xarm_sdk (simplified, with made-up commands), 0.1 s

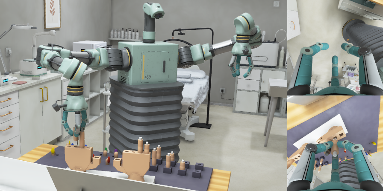R 445 -528 204, 0 0 -100, -99 11 0, 12, tips 0 -14 145, 12 7 146, -12 7 146. L 418 279 389, 0 0 -100, 0 -100 0, 39, tips 0 27 147, 24 -14 147, -24 -14 147. Base. Camera 1745 -935 653, -86 46 -22, 46 89 4
right.set_servo_cartesian([445.2, -528.3, 203.7, -180.0, 0.3, -96.3])
right.set_gripper_position(71)
right.move_thumb(0.0, -14.0, 145.1)
right.move_index(11.7, 6.9, 145.7)
right.move_middle(-12.2, 7.3, 145.6)
left.set_servo_cartesian([417.7, 278.8, 388.8, -180.0, 0.2, 0.0])
left.set_gripper_position(234)
left.move_thumb(0.0, 27.4, 146.8)
left.move_index(23.9, -14.0, 146.6)
left.move_middle(-23.9, -14.1, 146.6)
base.move(0.0, 0.0, 0.0)

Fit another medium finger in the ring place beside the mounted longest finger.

right.set_servo_cartesian([444.9, -528.4, 192.5, -179.9, 0.3, -96.3])
right.set_gripper_position(60)
right.move_thumb(0.0, 5.0, 133.8)
right.move_index(-15.3, -7.1, 125.7)
right.move_middle(14.8, -7.7, 125.6)
left.set_servo_cartesian([417.8, 278.7, 388.8, -180.0, 0.2, 0.0])
left.set_gripper_position(236)
left.move_thumb(0.0, 27.3, 146.9)
left.move_index(24.1, -14.3, 146.7)
left.move_middle(-24.1, -14.3, 146.7)
base.move(0.1, 0.0, 0.0)
